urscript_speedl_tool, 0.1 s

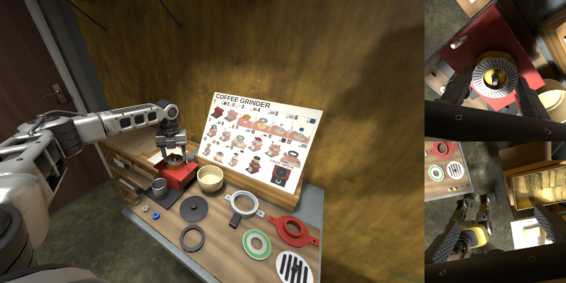R 372 9 -5, 0 100 0, 86 0 -51, 110. L -153 407 505, 0 100 0, 99 0 13, 63. Base. Camera 551, 0 54 84, 100 0 0

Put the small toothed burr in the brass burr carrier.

speedl(in_tool([0.000, 0.000, 0.000, 0.00, 0.00, 0.00]), a=5) # right
rq_move(0) # right
speedl(in_tool([0.001, 0.000, 0.015, 0.00, 0.00, 0.00]), a=5) # left
rq_move(132) # left
set_base([0.000, 0.000, 0.00])
